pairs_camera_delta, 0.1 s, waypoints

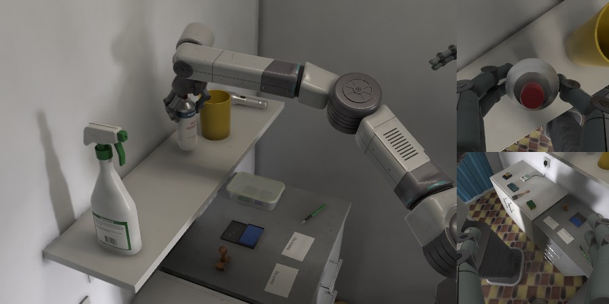R 583 -202 1225, -71 70 2, -45 -48 76, 126, tips 0 -75 146, 12 74 147, -12 74 147. L -114 -109 1303, -17 62 77, 87 -27 41, 45, tips 0 32 145, 12 -30 146, -12 -31 147. Camera 753, -1 -84 -54

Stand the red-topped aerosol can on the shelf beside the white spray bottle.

R: position x=+1 y=+0 z=+0 rotation rx=+0.1 ry=+0.0 rz=+0.1 | L: position x=-6 y=+12 z=-22 rotation rx=-0.2 ry=-3.1 rz=-2.0 grip=-15 thumb thumb_x=+0 thumb_y=-15 thumb_z=-4 index index_x=+0 index_y=+10 index_z=-2 middle middle_x=+0 middle_y=+12 middle_z=-3
